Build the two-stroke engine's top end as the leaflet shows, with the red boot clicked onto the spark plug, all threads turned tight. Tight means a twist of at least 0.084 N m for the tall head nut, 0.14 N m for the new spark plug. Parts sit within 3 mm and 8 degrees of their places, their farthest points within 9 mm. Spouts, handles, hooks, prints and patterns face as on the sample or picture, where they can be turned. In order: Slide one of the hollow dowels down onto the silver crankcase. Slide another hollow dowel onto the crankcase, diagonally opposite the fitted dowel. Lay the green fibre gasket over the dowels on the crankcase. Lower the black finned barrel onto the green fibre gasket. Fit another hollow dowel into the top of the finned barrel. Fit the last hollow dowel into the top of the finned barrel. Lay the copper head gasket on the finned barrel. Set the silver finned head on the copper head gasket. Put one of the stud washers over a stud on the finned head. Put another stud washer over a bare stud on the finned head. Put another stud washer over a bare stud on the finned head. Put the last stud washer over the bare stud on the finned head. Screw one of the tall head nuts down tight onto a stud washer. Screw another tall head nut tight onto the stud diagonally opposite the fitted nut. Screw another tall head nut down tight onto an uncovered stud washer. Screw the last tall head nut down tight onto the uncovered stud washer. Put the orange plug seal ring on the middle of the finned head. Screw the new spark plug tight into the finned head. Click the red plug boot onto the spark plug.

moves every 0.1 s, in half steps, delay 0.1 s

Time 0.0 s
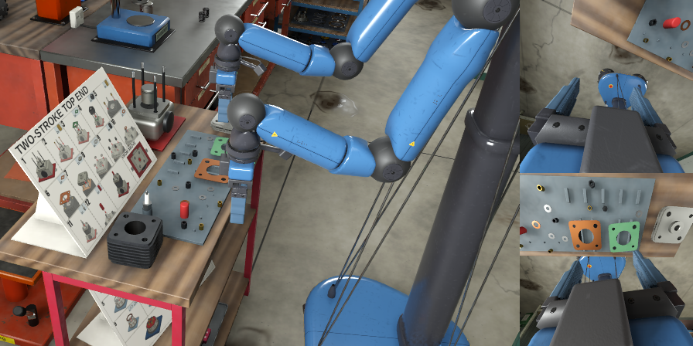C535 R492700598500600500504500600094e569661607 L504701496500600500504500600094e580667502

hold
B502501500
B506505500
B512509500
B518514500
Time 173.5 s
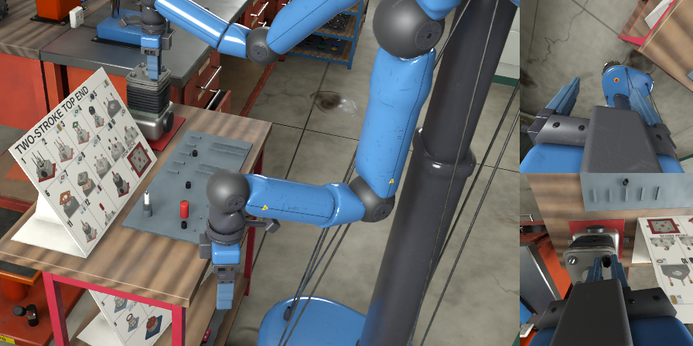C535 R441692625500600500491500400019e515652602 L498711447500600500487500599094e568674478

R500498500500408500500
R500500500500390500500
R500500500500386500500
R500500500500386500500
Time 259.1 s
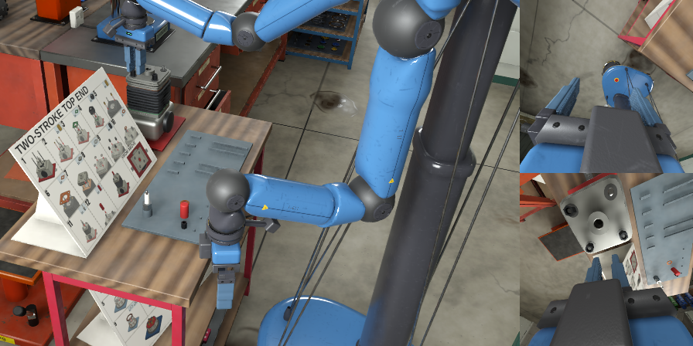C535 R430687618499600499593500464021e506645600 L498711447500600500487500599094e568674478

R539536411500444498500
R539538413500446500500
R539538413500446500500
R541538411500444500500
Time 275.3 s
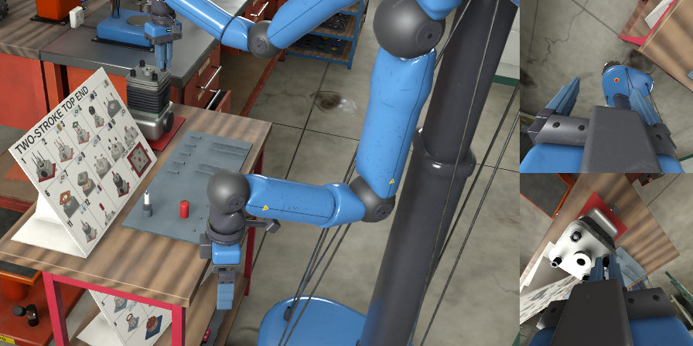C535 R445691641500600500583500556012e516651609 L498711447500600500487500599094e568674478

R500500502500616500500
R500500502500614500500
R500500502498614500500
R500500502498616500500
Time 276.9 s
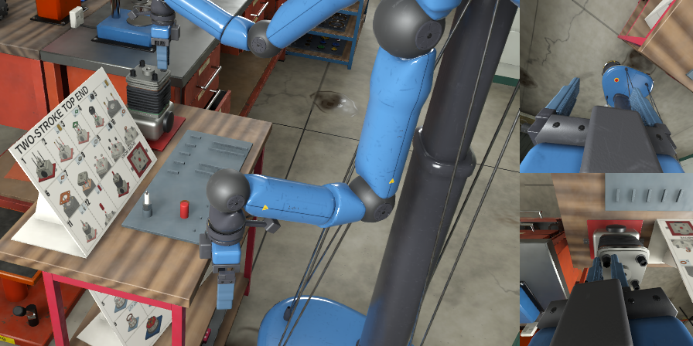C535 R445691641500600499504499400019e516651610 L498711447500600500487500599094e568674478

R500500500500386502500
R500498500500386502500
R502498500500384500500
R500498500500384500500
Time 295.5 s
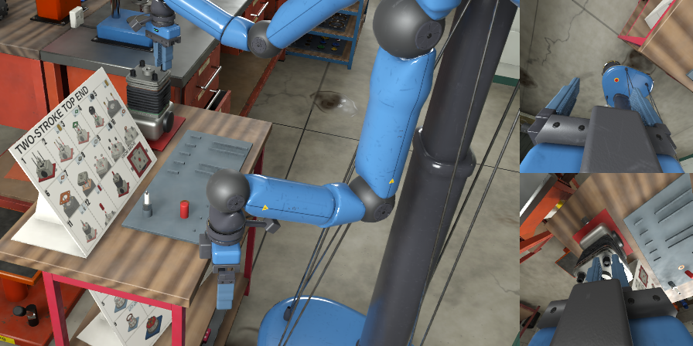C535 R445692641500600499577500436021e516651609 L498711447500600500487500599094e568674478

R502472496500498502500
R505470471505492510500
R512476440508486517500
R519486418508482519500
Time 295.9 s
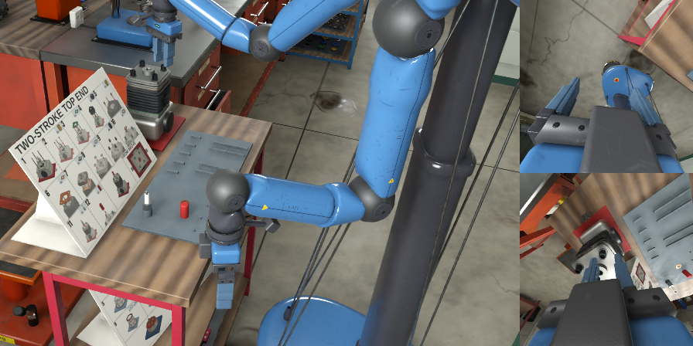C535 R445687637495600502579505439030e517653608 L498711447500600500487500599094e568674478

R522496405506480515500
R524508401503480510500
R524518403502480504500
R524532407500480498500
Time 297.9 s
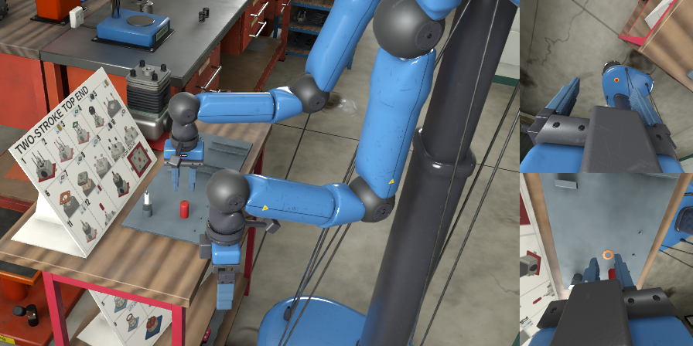C535 R470731547501600500600499505030e545670575 L498711447500600500487500599094e568674478

R502502496
R500500500500500500500
hold
hold
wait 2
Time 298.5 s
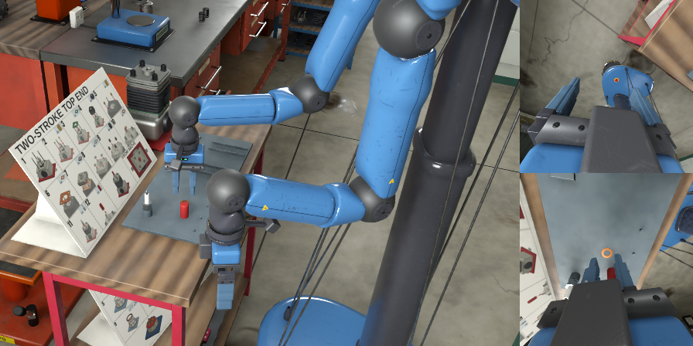C535 R470732546500600500600500506030e545670574 L498711447500600500487500599094e568674478

R502510500
R502522500
R502534500
R500540500
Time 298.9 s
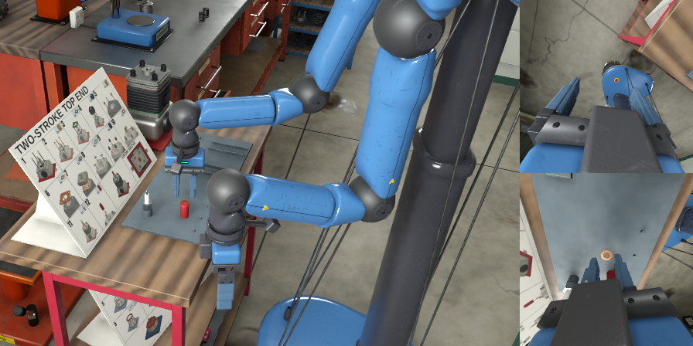C535 R470735546500600500600500506030e545670574 L498711447500600500487500599094e568674478

R500532500
R500520500
hold
hold
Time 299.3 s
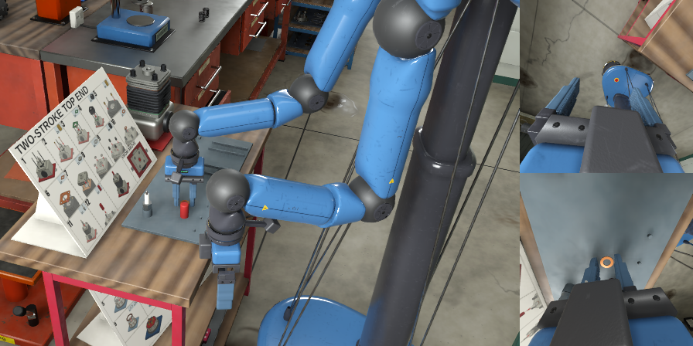C535 R470741546500600500600500506030e544670574 L498711447500600500487500599094e568674478

R500504500500500500470
hold
hold
hold
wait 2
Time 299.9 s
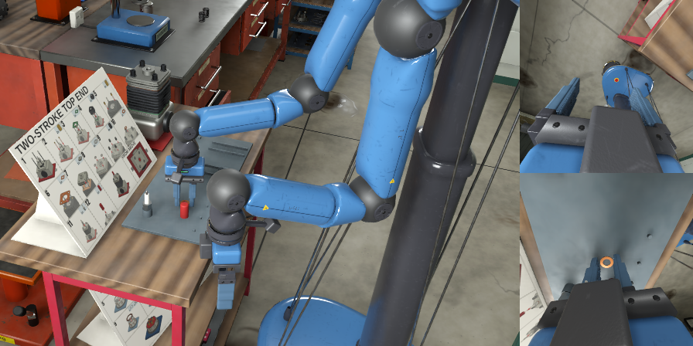C535 R470741546500600500600500506021e544670574 L498711447500600500487500599094e568674478

R502504502
hold
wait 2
R502488502
R500470504500502500500
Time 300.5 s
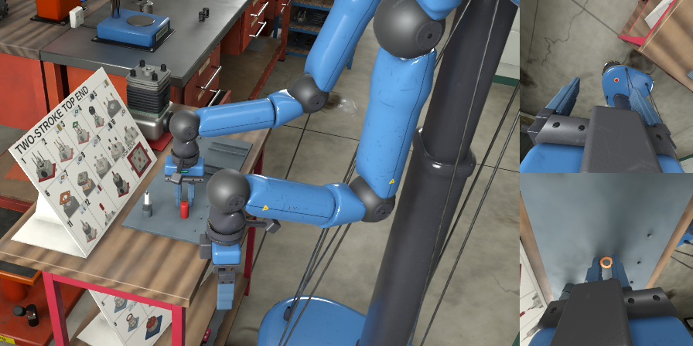C535 R470741546500600500600500506021e544670574 L498711447500600500487500599094e568674478

R490454523500508500500
R481444546500514500500
R475440565500518500500
R470440576500518500500
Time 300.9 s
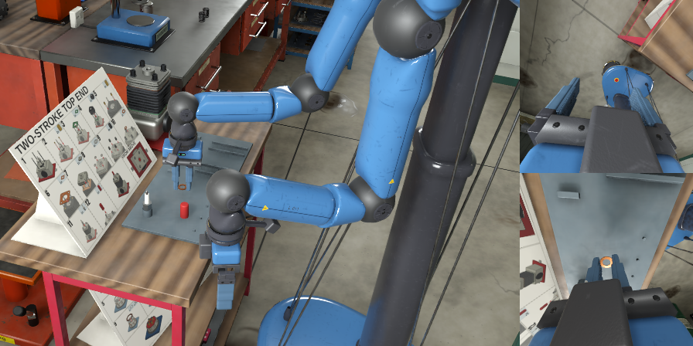C535 R467730553500600500600500498021e544670576 L498711447500600500487500599094e568674478

R468440578502518500500
R468440578502518498500
R468442578500518500500
R468442578500520500500
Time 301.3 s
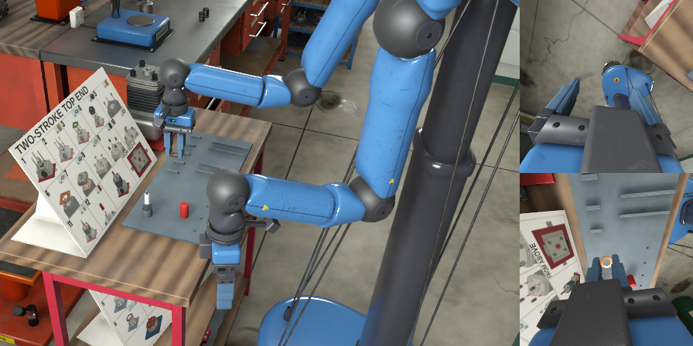C535 R460717570500600500599500484021e540669580 L498711447500600500487500599094e568674478

R470440578502520500500
R470440578502518500500
R468442578500518502500
R466442578501518506500
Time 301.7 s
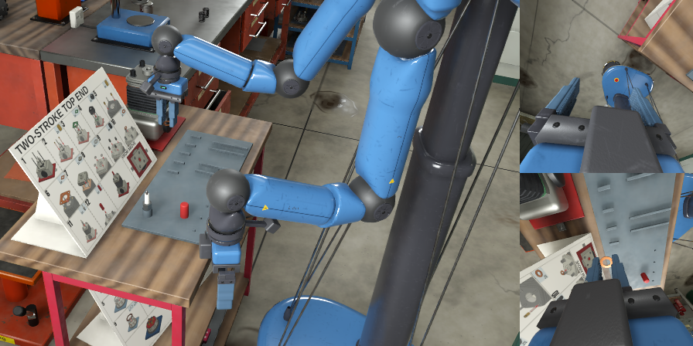C535 R454704588500600500595500470021e532666585 L498711447500600500487500599094e568674478

R466442578503518512500
R466440580503518514500
R466442580501520512500
R464448582501520510500
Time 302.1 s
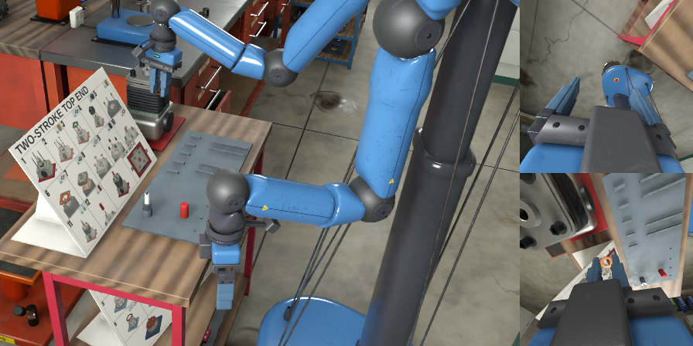C535 R446691605492600501590508457021e526662591 L498711447500600500487500599094e568674478

R465466586500520500500
R467486590499520488500
R469504586496518484500
R474516575497514486500
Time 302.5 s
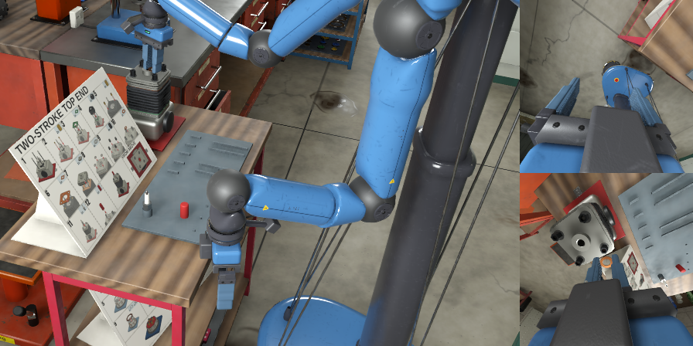C535 R439685624495600501582505444021e516654600 L498711447500600500487500599094e568674478

R482518554497510492500
R487512533500508498500
R494504515
hold
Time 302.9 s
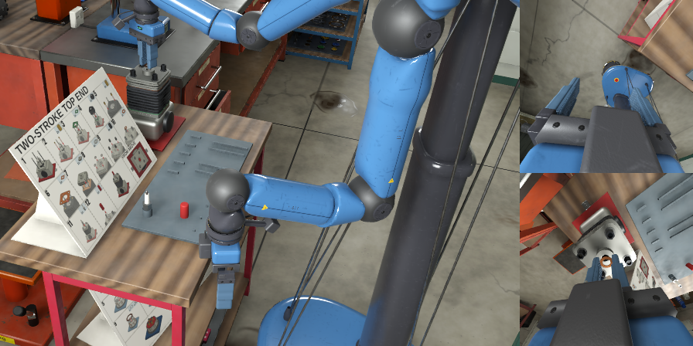C535 R435688635501600500578499437021e508645608 L498711447500600500487500599094e568674478

hold
R500500500
hold
R500506500
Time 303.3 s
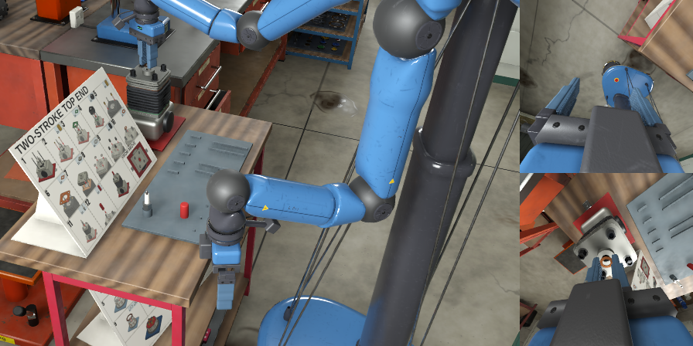C535 R435688635500600500578500438021e508645608 L498711447500600500487500599094e568674478

R500512500500500502500
R502514500
R502512500
R500508500
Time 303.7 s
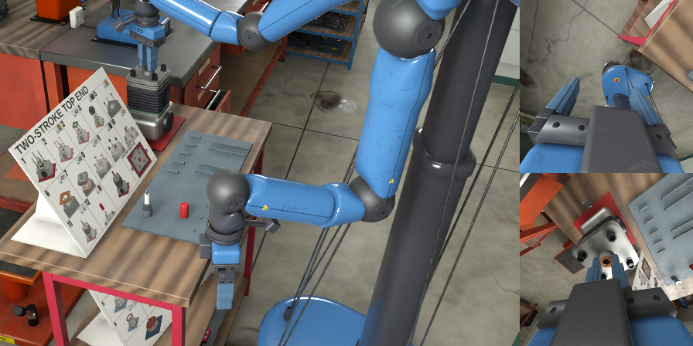C535 R435691635500600500578500438021e509645608 L498711447500600500487500599094e568674478

hold
hold
R500502500500500500510
R500502500500500500507
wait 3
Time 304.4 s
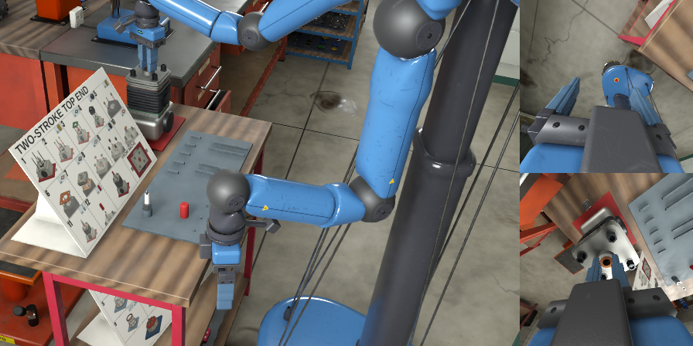C535 R435691635500600500578500438021e509645608 L498711447500600500487500599094e568674478

hold
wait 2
R502484498500496500503
R503470492500486500500
R504470461500464500500
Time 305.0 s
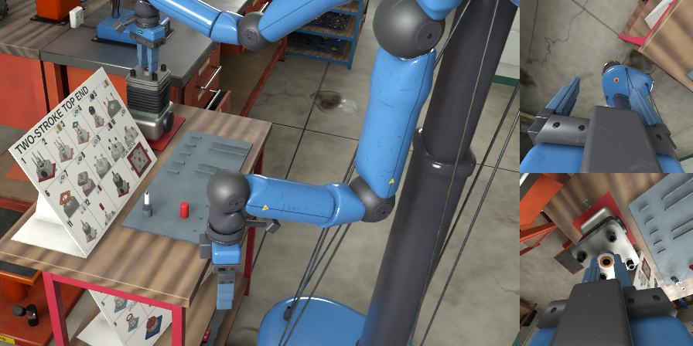C535 R435690635500600500579500439028e509645608 L498711447500600500487500599094e568674478

R510484425500442500500
R512494400502430504500
R513500392503428508500
R513508392503426508500
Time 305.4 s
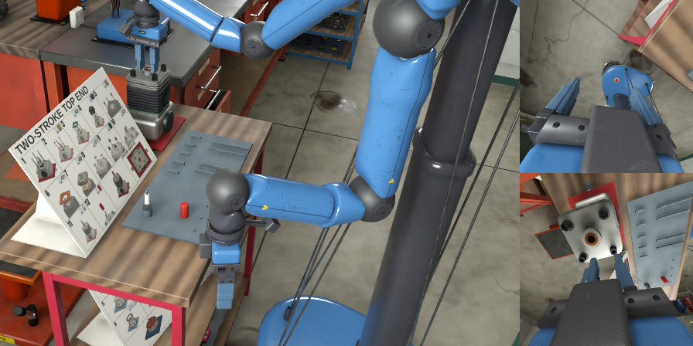C535 R436686621498600501596502473031e511650600 L498711447500600500487500599094e568674478

R515518394502426504500
R515530396502426496500
R515540398501426490500
R516544400501428490500
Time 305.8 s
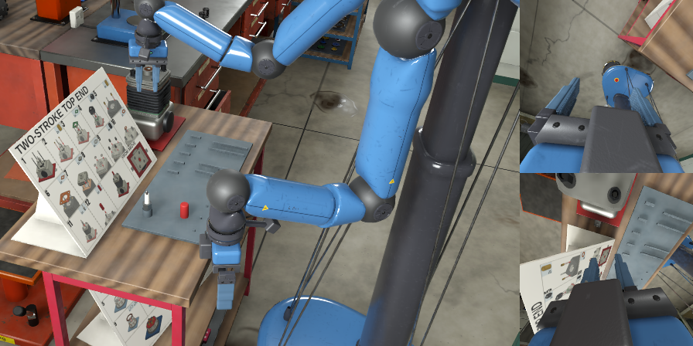C535 R439690597495600501595504530031e518657589 L498711447500600500487500599094e568674477

R516546402499428494500
R514544402498428498500
R516544402498428500500
R514544402500426500500
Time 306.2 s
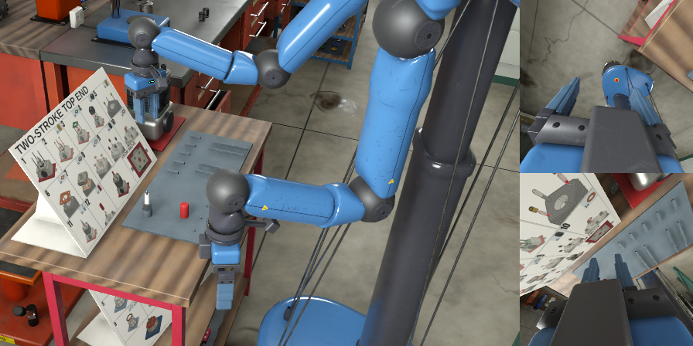C535 R443700575500600500565500576031e520659581 L498711447500600500487500599094e568674478

R514546402500426500500
R512544400500428500500
R512544402498430500500
R512542408498432500500
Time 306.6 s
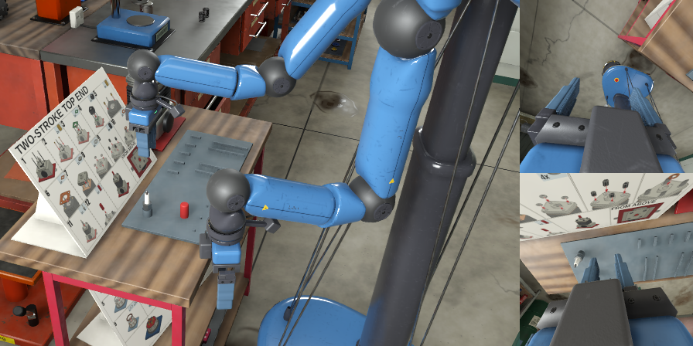C535 R446710553500600501515499599031e523659572 L498711447500600500487500599094e568674478

R513538416498438500500
R509526437500452500500
R506518459500470502500
R502508482498486502500
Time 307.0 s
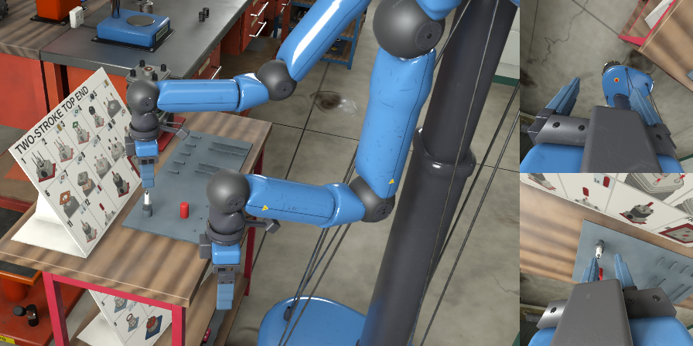C535 R448719535501600501469500595031e522657565 L498711447500600500487500599094e568674478

hold
hold
hold
hold
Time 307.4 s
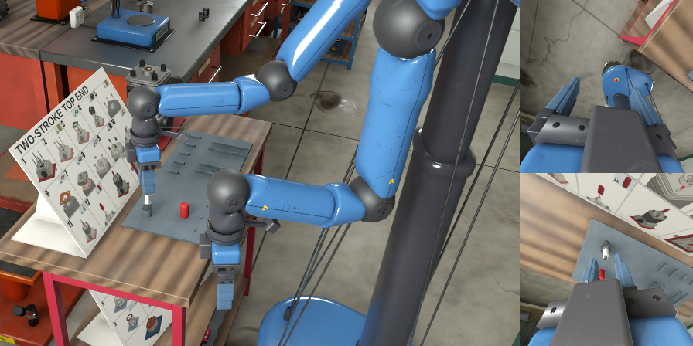C535 R449720533500600500463500593031e522657564 L498711447500600500487500599094e568674478

hold
hold
R500508498500490500500
R500520498500476500500
R500532500500462500500
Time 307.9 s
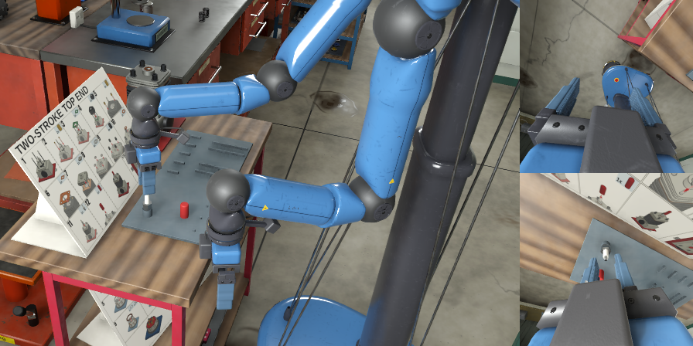C535 R448721533500600500458500591031e522657564 L498711447500600500487500599094e568674478

R500542500500452500500
R500544500500456500500
R500538498500466500500
R500528500500482500500
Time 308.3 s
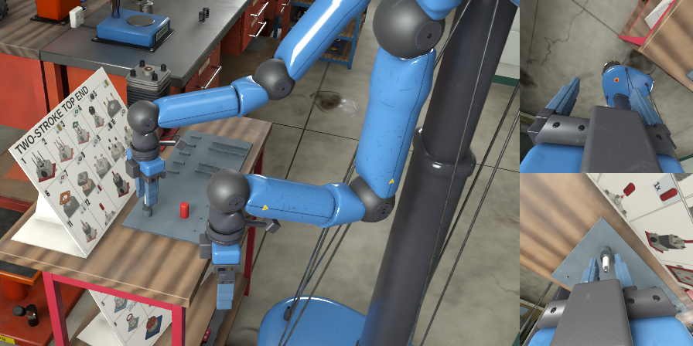C535 R448730533500600500432500573031e521656563 L498711447500600500487500599094e568674478

R500518500
R500508500
R500502500500500500469
hold
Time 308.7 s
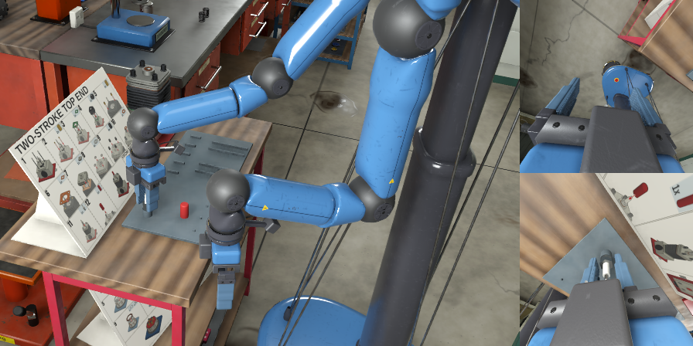C535 R448734532500600500428500570031e520655563 L498711447500600500487500599094e568674478

hold
hold
hold
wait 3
R500484500
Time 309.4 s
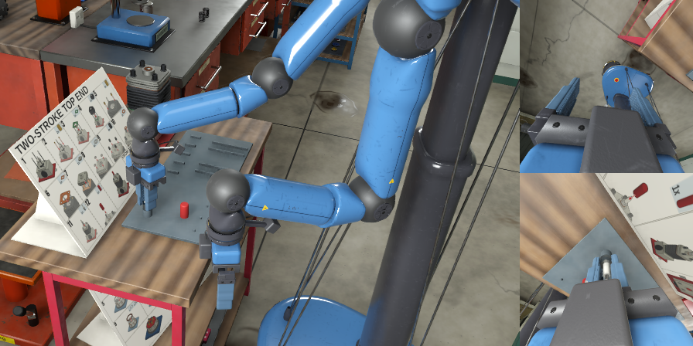C535 R448734533500600500428500570020e520655563 L498711447500600500487500599094e568674478

R500466504500498500500
R497454530500486500500
R492448559500472500500
R490448579500462500500
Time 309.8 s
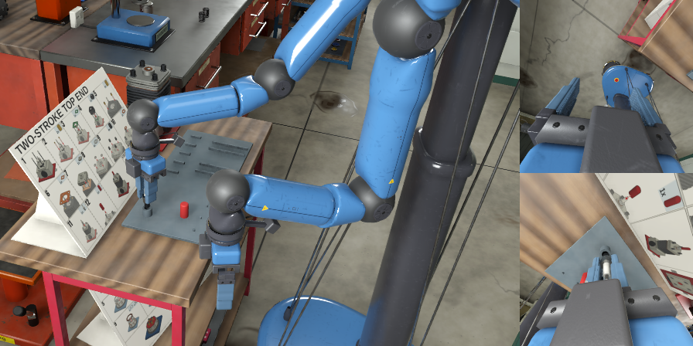C535 R448727535500600500425500566020e522657565 L498711447500600500487500599094e568674478

R487448590500458500500
R488450594500456500500
R488450592502454500500
R490450592502454500500
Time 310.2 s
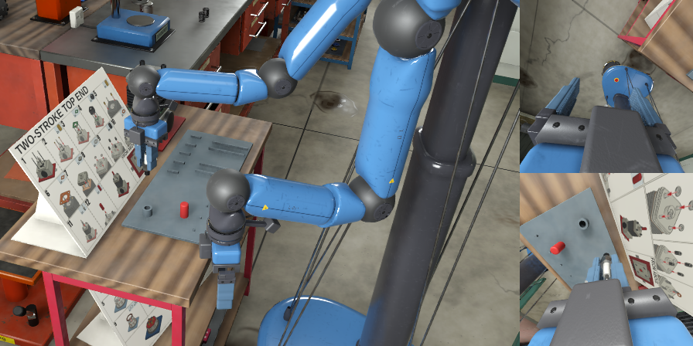C535 R445716554500600499408500540020e523660573 L498711447500600500487500599094e568674478

R488448592502454500500
R488450592500454500500
R488450594500456500500
R488448594502456500500
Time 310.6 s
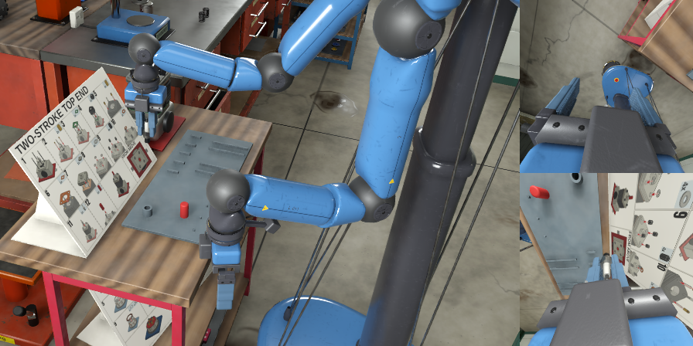C535 R443705574500600500400500506020e521660581 L498711447500600500487500599094e568674478

R488448592502454500500
R487450590502454504500
R486448592503454508500
R486448594505454512500
